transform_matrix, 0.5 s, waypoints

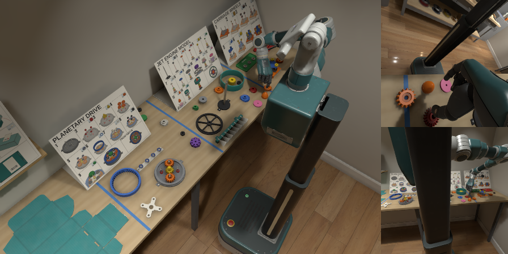R 284 -424 96, 0 1 -100, -74 67 1, 39, tips 15 10 124, 15 84 125, 6 44 74, -10 40 66, -21 39 59. Base. Camera -81 886 1351, 34 -51 -79, -84 -55 0
matrix: -0.675 -0.738 0.000 0.284 -0.738 0.675 0.014 -0.424 -0.011 0.009 -1.000 0.096; gripper: 0.039; thumb: 0.015 0.010 0.124; index: 0.015 0.084 0.125; middle: 0.006 0.044 0.074; ring: -0.010 0.040 0.066; little: -0.021 0.039 0.059
base: 0.000 0.000 0.000

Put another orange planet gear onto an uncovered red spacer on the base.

matrix: -0.506 -0.863 -0.005 0.271 -0.863 0.506 0.004 -0.478 -0.001 0.006 -1.000 0.047; ring: -0.010 0.041 0.065
